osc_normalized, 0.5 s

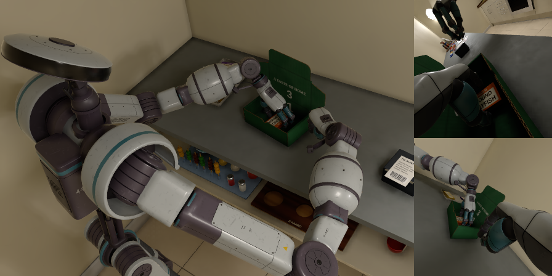R 680 -236 1013, 24 35 -91, 51 75 42, 0, tips 16 53 150, 31 66 154, 3 66 156. L 743 2 887, 16 -2 -99, 1 100 -2, 68, tips 21 -13 153, 30 -102 155, 6 -102 155. Base. Camera -268 -944 2215, 40 58 -71, 72 -68 -15

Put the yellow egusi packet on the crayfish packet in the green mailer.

[0.000, 0.000, 0.000, 0.000, 0.000, 0.000, 0.99, 0.023, 0.138, -0.058, -0.007, -0.092, -0.043, 0.006, -0.041, -0.026, -0.033, 0.038, 0.328, 0.000, 0.000, 0.000, -0.15, 0.000, 0.000, 0.000, 0.000, 0.000, 0.000, 0.000, 0.000, 0.000, 0.000, 0.000, 0.000]
